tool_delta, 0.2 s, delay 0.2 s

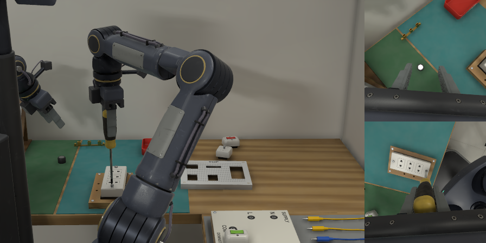R -179 516 1318, -1 100 2, 38 2 -92, 29. L -372 582 1552, 39 84 38, 70 0 -71, 50. Base. Camera 726, 0 35 94, 100 0 0

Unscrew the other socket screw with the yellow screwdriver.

R502494485501500525471 L500500500 B500500500
